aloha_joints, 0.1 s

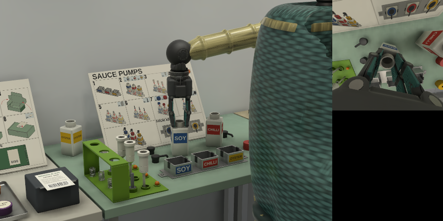R joints 96 30 79 107 93 80 -78, 680 6 121, 0 0 -100, -42 -91 0, 33. Torso joints 658. Camera -858 918 660, 84 -47 -27, -49 -87 -1
[1.682, 0.517, 1.371, 1.876, 1.616, 1.404, -1.357, 0.29, 0.658]

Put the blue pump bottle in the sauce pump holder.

[1.696, 0.515, 1.378, 1.883, 1.631, 1.414, -1.359, 0.00, 0.658]
